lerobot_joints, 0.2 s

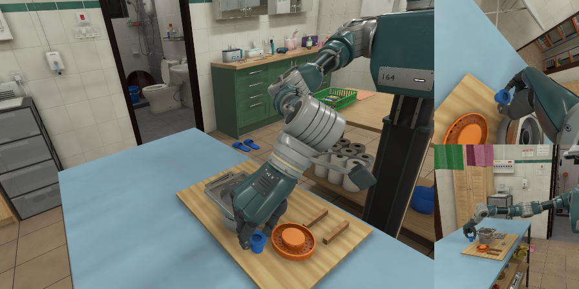R joints 71 0 -65 56 26 -81 46, 709 65 83, -1 -18 -98, 100 0 -1, 17, tips 15 24 124, 14 70 125, 6 44 68, -10 40 59, -21 40 54. Torso joints 706. Base. Camera 920 300 434, -47 -76 -45, -82 56 -9
{"j1.pos": 70.9, "j2.pos": -0.2, "j3.pos": -65.0, "j4.pos": 56.2, "j5.pos": 26.2, "j6.pos": -81.0, "j7.pos": 46.4, "grip.pos": 18, "thumb_x.pos": 15.1, "thumb_y.pos": 24.4, "thumb_z.pos": 124.1, "index_x.pos": 14.4, "index_y.pos": 69.8, "index_z.pos": 124.9, "middle_x.pos": 6.4, "middle_y.pos": 44.0, "middle_z.pos": 67.5, "ring_x.pos": -9.8, "ring_y.pos": 40.2, "ring_z.pos": 59.5, "little_x.pos": -21.2, "little_y.pos": 40.1, "little_z.pos": 53.8, "t1.pos": 705.9, "forward.pos": 0.0, "left.pos": 0.0, "turn_left.pos": 0.0}

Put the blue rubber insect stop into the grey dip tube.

{"j1.pos": 72.5, "j2.pos": 4.3, "j3.pos": -62.6, "j4.pos": 64.4, "j5.pos": 28.2, "j6.pos": -87.2, "j7.pos": 45.2, "grip.pos": 3, "thumb_x.pos": 15.3, "thumb_y.pos": 32.8, "thumb_z.pos": 122.4, "index_x.pos": 16.0, "index_y.pos": 61.3, "index_z.pos": 123.6, "middle_x.pos": 6.4, "middle_y.pos": 43.9, "middle_z.pos": 65.0, "ring_x.pos": -9.8, "ring_y.pos": 40.7, "ring_z.pos": 57.7, "little_x.pos": -21.1, "little_y.pos": 41.0, "little_z.pos": 52.2, "t1.pos": 705.9, "forward.pos": 0.0, "left.pos": 0.0, "turn_left.pos": 0.0}
